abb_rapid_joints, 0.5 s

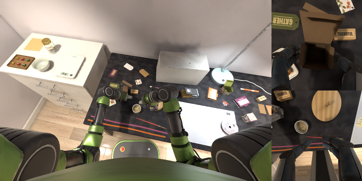R joints -15 -13 129 35 -95 127, 363 -77 151, 0 0 -100, -20 -98 0, 29, tips 0 -23 145, 12 23 147, -12 23 147. L joints -7 -5 98 43 -76 71, 501 91 24, 41 -8 -91, -21 -98 0, 65, tips 0 41 142, 12 -40 142, -12 -41 143. Torso joints 637. Base. Head 0 62. Camera 97 0 874, 47 0 -88, 0 -100 0
T_ROB_R: MoveAbsJ [-15.5,-12.7,129.4,35.1,-94.6,127.0], vmax, fine, tool0;
T_ROB_R: g_MoveTo 28.9;
T_ROB_R: Set_thumb [0.0,-23.5,145.2];
T_ROB_R: Set_index [11.5,22.5,146.5];
T_ROB_R: Set_middle [-11.5,22.5,146.5];
T_ROB_L: MoveAbsJ [-7.0,-5.4,97.6,43.4,-76.2,71.3], vmax, fine, tool0;
T_ROB_L: g_MoveTo 65.3;
T_ROB_L: Set_thumb [0.0,41.5,141.5];
T_ROB_L: Set_index [11.5,-40.5,142.4];
T_ROB_L: Set_middle [-11.5,-41.2,142.9];
Set_torso [636.9];
Set_base [0.0,0.0,0.0];
Set_head [0.0,61.9];

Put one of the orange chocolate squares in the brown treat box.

T_ROB_R: g_MoveTo 29.2;
T_ROB_R: Set_thumb [0.0,-23.7,145.3];
T_ROB_R: Set_index [11.5,22.6,146.8];
T_ROB_R: Set_middle [-11.5,22.6,146.8];
T_ROB_L: MoveAbsJ [0.3,-13.8,114.9,43.2,-87.1,56.0], vmax, fine, tool0;
T_ROB_L: g_MoveTo 65.4;
T_ROB_L: Set_thumb [0.0,41.0,141.9];
T_ROB_L: Set_index [11.5,-39.9,143.1];
T_ROB_L: Set_middle [-11.5,-40.5,142.9];
Set_base [-0.2,0.1,0.0];
